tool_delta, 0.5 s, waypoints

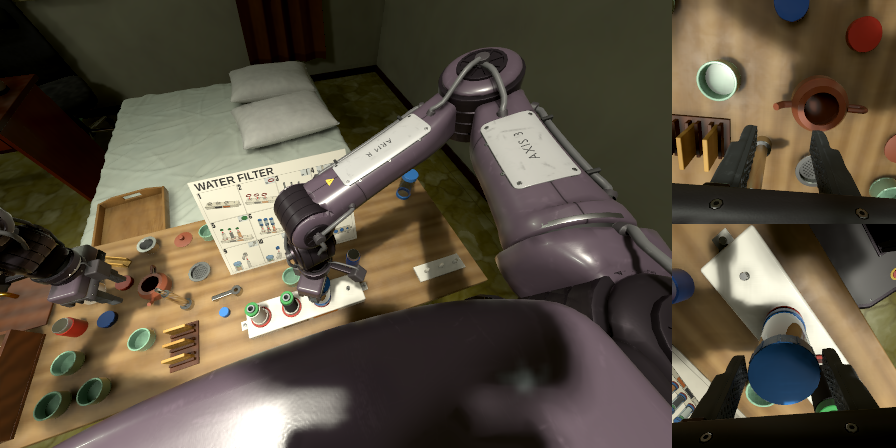R -40 560 185, 0 100 0, -23 0 -97, 63. L -520 553 171, 0 100 0, -31 0 95, 44. Base. Camera 1484, 0 84 54, 100 0 0

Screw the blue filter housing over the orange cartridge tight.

R500500500500500373500 L500500500500500500500 B500500500
